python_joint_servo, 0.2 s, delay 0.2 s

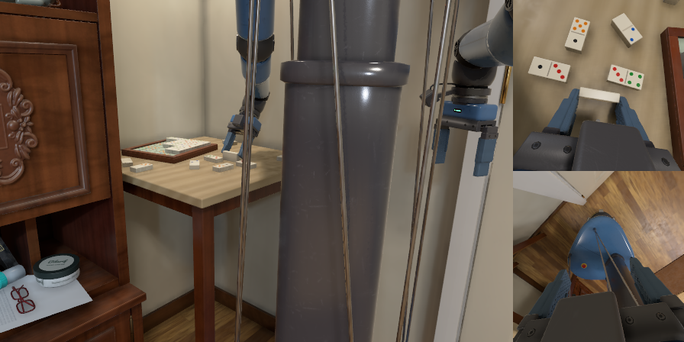R joints -4 -47 135 0 -88 54, 153 -211 893, 0 0 -100, -76 -65 0, 94. L joints 17 27 43 -19 -100 148, 421 394 805, -55 16 -82, 28 96 0, 58. Torso joints 773. Base. Camera -712 -74 1078, 91 31 -26, 33 -94 2
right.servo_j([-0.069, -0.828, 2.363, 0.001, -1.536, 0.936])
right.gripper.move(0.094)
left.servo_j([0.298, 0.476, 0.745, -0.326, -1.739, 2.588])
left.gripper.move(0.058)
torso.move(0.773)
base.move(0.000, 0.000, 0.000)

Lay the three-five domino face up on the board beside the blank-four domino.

right.servo_j([-0.068, -0.829, 2.364, 0.001, -1.535, 0.935])
left.servo_j([0.339, 0.326, 1.069, -0.249, -1.749, 2.514])
left.gripper.move(0.048)
